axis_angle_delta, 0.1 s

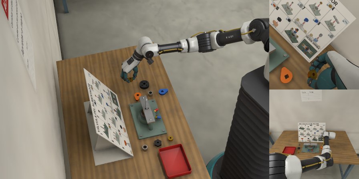R 490 -586 104, 0 0 -100, 100 -8 0, 18, tips 15 29 124, 24 62 125, 6 63 126, -11 43 56, -22 42 51. Base. Camera 1062 681 1562, -28 -61 -74, -88 48 -5

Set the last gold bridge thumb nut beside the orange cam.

position: 0.0 -1.6 -2.9; rotation: -0.03 0.01 -1.00 16.7; gripper: 0.3; thumb: 0.2 2.4 -0.9; index: -0.2 -1.0 -0.3; middle: 0.0 -1.4 -0.6; ring: 0.0 0.0 0.0; little: 0.1 0.0 0.0
base: 0.0 0.0 0.0
